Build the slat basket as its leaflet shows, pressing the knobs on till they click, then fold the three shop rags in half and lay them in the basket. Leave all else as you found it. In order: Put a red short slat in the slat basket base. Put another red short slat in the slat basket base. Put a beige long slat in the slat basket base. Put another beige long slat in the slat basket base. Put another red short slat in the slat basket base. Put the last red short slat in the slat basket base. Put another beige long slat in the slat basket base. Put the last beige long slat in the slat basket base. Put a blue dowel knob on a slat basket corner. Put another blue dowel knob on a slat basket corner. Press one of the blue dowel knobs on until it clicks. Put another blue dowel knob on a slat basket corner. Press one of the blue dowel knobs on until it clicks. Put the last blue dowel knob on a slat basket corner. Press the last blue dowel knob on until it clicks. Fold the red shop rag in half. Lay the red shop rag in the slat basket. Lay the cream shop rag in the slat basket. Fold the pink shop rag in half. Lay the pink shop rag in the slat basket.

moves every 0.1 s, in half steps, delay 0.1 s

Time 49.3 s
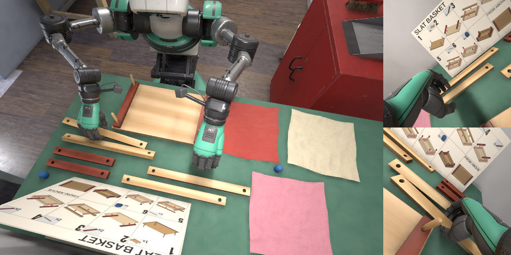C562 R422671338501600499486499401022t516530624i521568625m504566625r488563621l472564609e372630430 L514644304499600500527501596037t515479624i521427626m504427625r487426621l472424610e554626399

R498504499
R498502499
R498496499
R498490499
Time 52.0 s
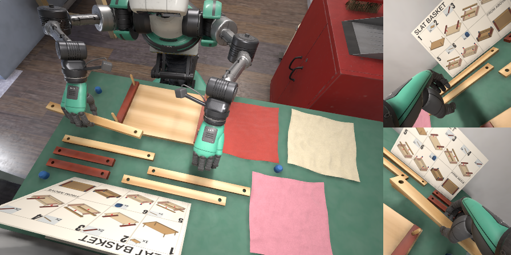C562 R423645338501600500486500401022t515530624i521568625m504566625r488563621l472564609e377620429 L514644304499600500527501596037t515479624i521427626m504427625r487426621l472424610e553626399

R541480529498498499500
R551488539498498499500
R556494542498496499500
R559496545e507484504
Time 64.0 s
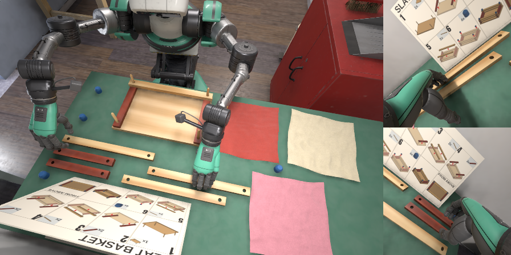C562 R407645317502600500487501401033t515523624i521571625m504571625r488572621l472574609e386624419 L514666298500600500523500597090t515506625i522401626m504401626r487400622l473404607e555635398

R489504480
hold
hold
hold
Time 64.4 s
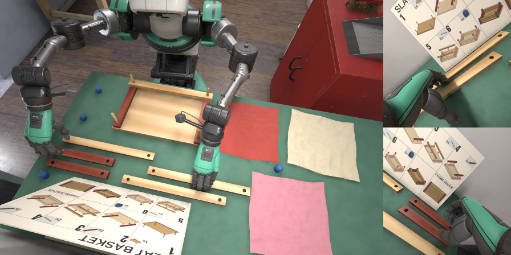C562 R405646313502600500487500401034t515523624i521571625m504571625r488572621l472574609e391624416 L514666298500600500523500597090t515506625i522401626m504401626r487400622l473404606e555635398

hold
L500502500
L500506500
L499512502
L499518502
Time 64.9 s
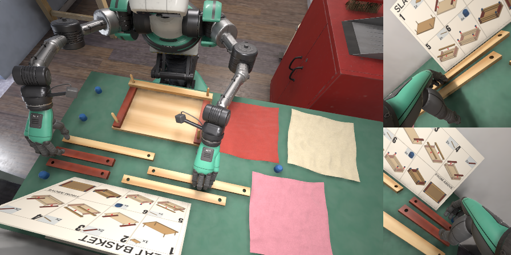C562 R405646313502600500487500401034t515523624i521571625m504571625r488572621l472574609e391624416 L514667298499600500523500597090t515506625i522401626m504401626r487400622l473404606e555635398

L501520502
L501516504
L501512504
L500510506
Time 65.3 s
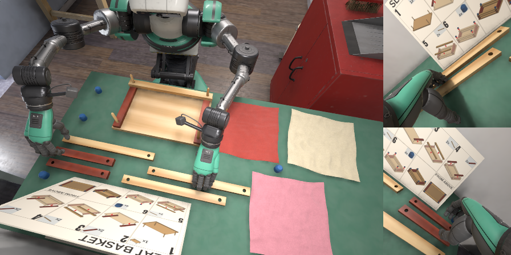C562 R405646313502600500487500401034t515523624i521571625m504571625r488572621l472574609e391624416 L514670299499600500523500597090t515506625i521401626m504401626r487400622l473404606e557637398

Li499500500
L501502504
hold
L501500502i500501500
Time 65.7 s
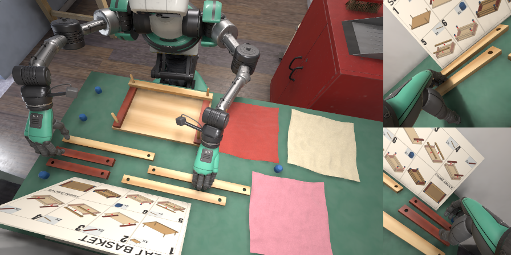C562 R405646313502600500487500401034t515523624i521571625m504571625r488572621l472574609e391624417 L514672299499600500523501597091t515506625i521400626m504400625r487400622l473403606e558638398

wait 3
Lt500498500m500503500r500503500l500499500
Lt500497501i500502501m500501500r500505500l500501501
Lt500487502i500507501m500503500r500502500l500499500
Lt500476502i500513502m500506500
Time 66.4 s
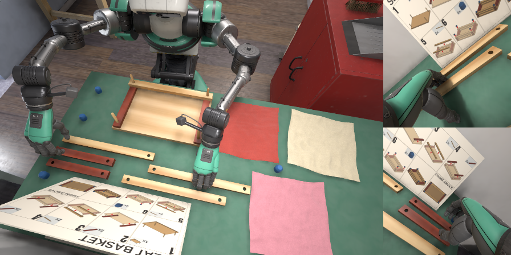C562 R405646313502600500487500401034t515523624i521571625m504571625r488572621l472574609e391624416 L514672300499600500523500597087t515504625i521401626m504402625r487403622l473404606e559638398

Lt501471500i500515501m500508500r500503500l500501501
hold
Lt501492498i500507499m500504500r500506500l500505502
Lt499513498i500502498m500508500r500511500l500509502
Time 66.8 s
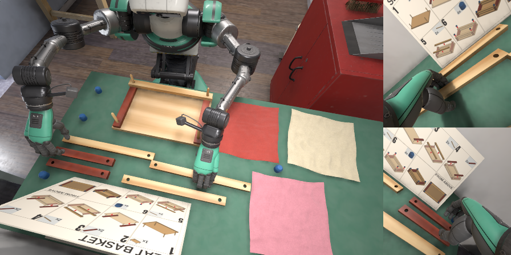C562 R405646313502600500487500401034t515523624i521571625m504571625r488572621l472574609e391624416 L514672300499600500523500597047t516475626i521416627m504410625r487406622l473406607e559638398

Lt499521499i500495498m500502500r500504500l499502501
Lt499523499i500487498m500495500r500496500l499494498
Li500489500l500493498
Li500495500l500495498
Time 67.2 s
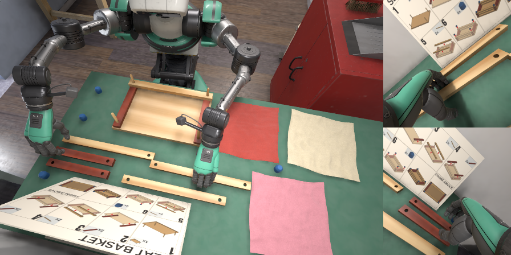C562 R405646313502600500487500401034t515523624i521571625m504571625r488572621l472574609e391624416 L514672300499600500523500597071t515496625i521409625m504410626r487409622l472408608e559638398

Lt500502500
Lm500499500
Lt500497500i500503500m500502500r500502500l500502501
Lt500492501i500505501l500502501
Lt500498500i500502500
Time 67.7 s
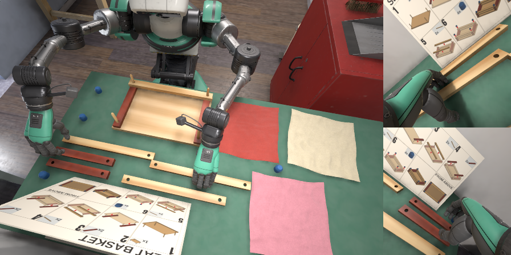C562 R405646313502600500487500401034t515523624i521571625m504571625r488572621l472574609e391624416 L514672300499600500523500597077t515499624i521407625m504407626r487407622l472406607e559638398

Lt500493500i500505500m500502499
Lt501486500i500508500m500504500r500504500l500503501
Lt500501500i500501500m500501500
Lt500495500i500505500m500504500r500506500l500505501
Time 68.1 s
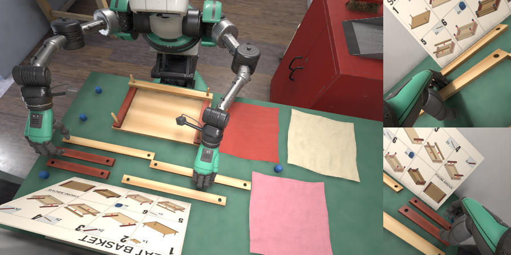C562 R405646313502600500487500401034t515523624i521571625m504571625r488572621l472574609e391624416 L514672300499600500523500597063t515490625i521414625m504411625r487409622l472408608e559638398

Lt499504499i501500500m500504500l500501500
Li500501500l500501500
Ll500501500
Lt500498500i500502500m500503500r500503500l500504500
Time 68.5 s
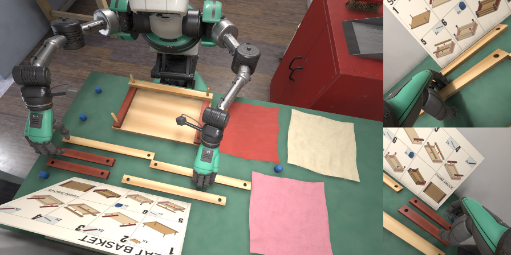C562 R405646313502600500487500401034t515523624i521571625m504571625r488572621l472574609e391624416 L514672300499600500523500597059t515490624i521416626m504415625r487415622l472412609e559638398

Lt500495500m500501500
Lt501486499i500507499m500503499
Lt500496500i500502500m500501500
Lt501491499i500505500m500503500r500505500l500505500
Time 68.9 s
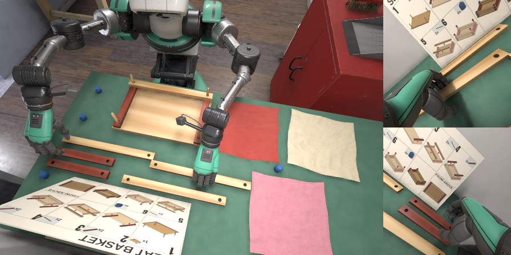C562 R405646313502600500487500401034t515523624i521571625m504571625r488572621l472574609e391624416 L514672300499600500523500597052t515485624i521419625m504417625r487418622l472416609e559638398

Lt501487498i500508500m500505500
Lt500501500i500503500m500503500r500503500l500503500
Lt499505501r500503500l500503500
Lt499502501i500501500r500505500l500504500
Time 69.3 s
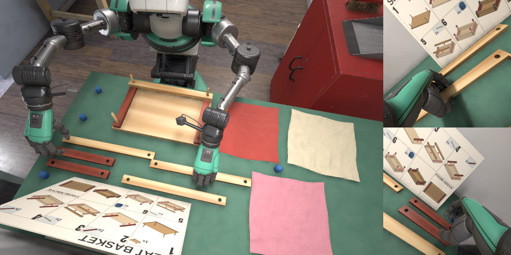C562 R405646313502600500487500401034t515523624i521571625m504571625r488572621l472574609e391624416 L514672300499600500523500597035t516474623i521425625m504422625r487422622l472420609e559638398

Lt501487498i500508499m500504500l500504500
Lt502476494i500513498m500506499
Lt500503501i500499500m500504500
Lt499503501i500501500m499500500r500504500l500504500
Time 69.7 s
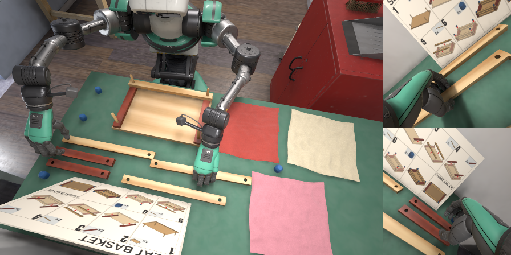C562 R405646313502600500487500401034t515523624i521571625m504571625r488572621l472574609e391624416 L514672300499600500523500597027t516469622i521429625m504425625r487427622l472424609e559638398

Lt500493498i499508498m500501500
Lt502477493i499515497m500505499r500502500l500502500
Lt502479493r500502500l500502500
Lt502484495m500504499r500503500l500503500
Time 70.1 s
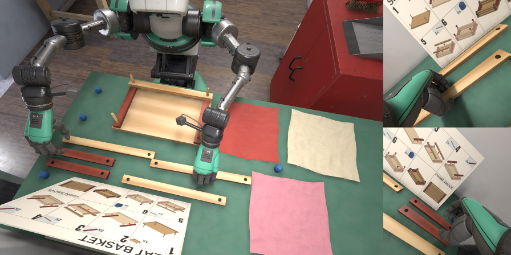C562 R405646313502600500487500401034t515523624i521571625m504571625r488572621l472574609e391624416 L514672300499600500523500597025t515469623i521430625m504428624r487430622l472428609e559638398

Lt501491498i500510498m500502500r500503499
Lt500495499i500507499m500501500
Lt500498499i500505499m500499500
Lt500499500i500504500m500498501r500501500
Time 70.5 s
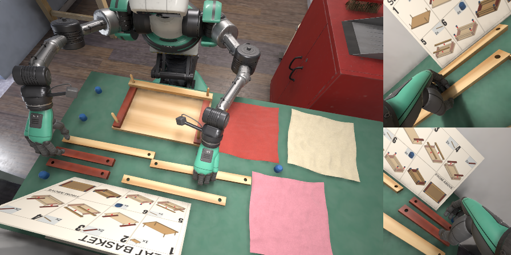C562 R405646313502600500487500401034t515523624i521571625m504571625r488572621l472574609e391624416 L514672300499600500523500597024t515469623i521430625m504429624r487431622l472431609e559638398

Lt500496499i500505499m500499500
Lt501487496i500509498m500502499
Lt502477491i500514496m500505498r501503499
Lt502476491m500505499r501504499
Li499516496m500505500l500502500
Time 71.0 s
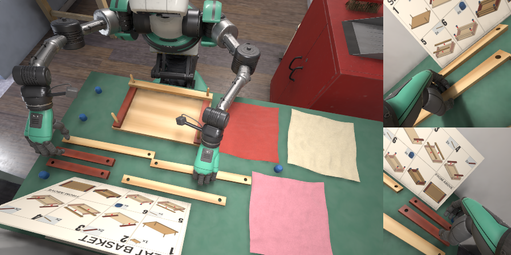C562 R405646313502600500487500401034t515523624i521571625m504571625r488572621l472574609e391624416 L514672300499600500523500597023t515469623i521431625m504430624r487431622l472431609e559638398

Lm500505499r500504499
Lm500504499
L500500500
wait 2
L500496500
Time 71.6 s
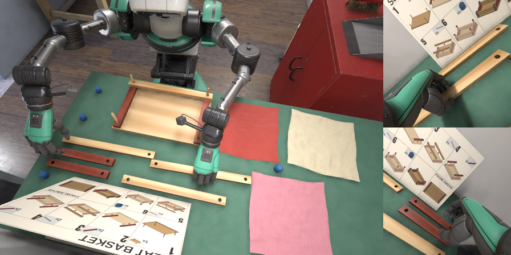C562 R405646313502600500487500401034t515523624i521571625m504571625r488572621l472574609e391624416 L514672300499600500523501597023t515469623i520431625m504431624r488432621l472432609e558638398

L500494500
L499486502
L499480502
L497472503
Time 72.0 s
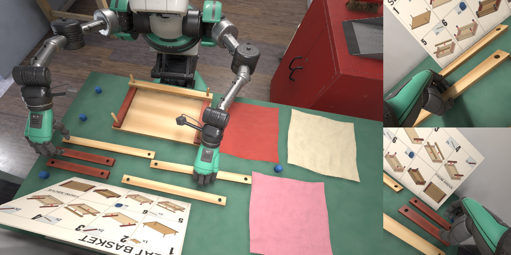C562 R405646313502600500487500401034t515523624i521571625m504571625r488572621l472574609e391624416 L514671300500600500523500597023t515469623i520431626m504431624r488432621l472433609e558637398

L497466503
L493458508
L490454512
L486448517e496472505
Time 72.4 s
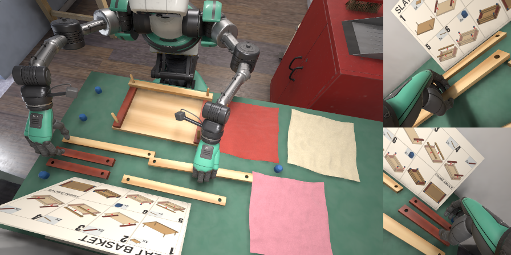C562 R405646313502600500487500401034t515523624i521571625m504571625r488572621l472574609e391624416 L513665300499600500523500597023t515469623i520431626m504431624r488432621l472433609e557635398

L483444520
L480440525
L477440526
L477444528
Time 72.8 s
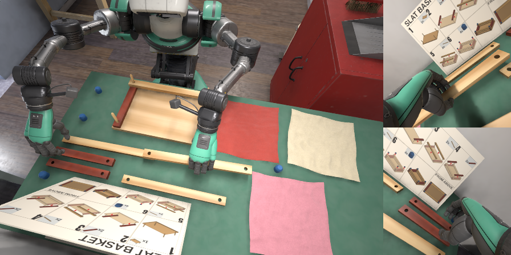C562 R405646313502600500487500401034t515523624i521571625m504571625r488572621l472574609e391625416 L510654304499600500523500597023t515469623i520431626m504431624r488432621l472433609e556629399

L474450532
R500500500 L467460534498502499500
L464468537
L458482542e506486506
